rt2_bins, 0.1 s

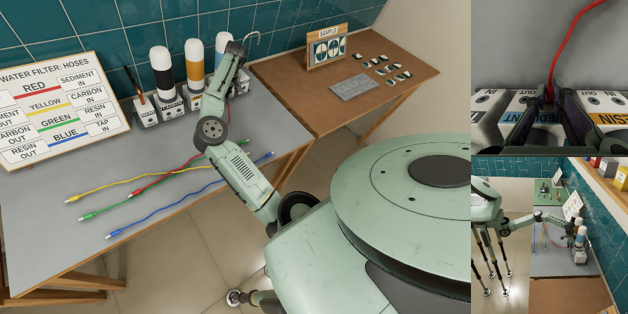R 859 -155 909, 15 0 -99, -3 100 0, 13. Base. Camera 196 289 1616, 42 -36 -83, -52 -84 11

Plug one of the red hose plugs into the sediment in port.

0 125 128 128 128 128 128 255 128 128 128
